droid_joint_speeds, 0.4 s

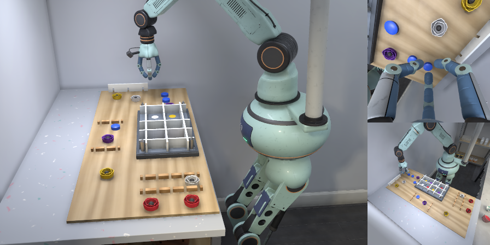R joints 36 35 89 2 51 54, 435 -326 125, -3 -1 -100, -2 -100 2, 24, tips 0 -20 147, 18 10 147, -17 10 146. Torso joints 300. Base. Camera 453 1255 685, -9 -89 -45, -99 11 0

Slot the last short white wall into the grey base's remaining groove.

[0.13, 0.64, -1.17, 0.01, 0.60, -0.14, 0.83, 0.000, 0.000, 0.000, 0.000, 0.000, 0.000, 0.000, 0.000, 0.000, 0.000, 0.000, 0.000, 0.000]
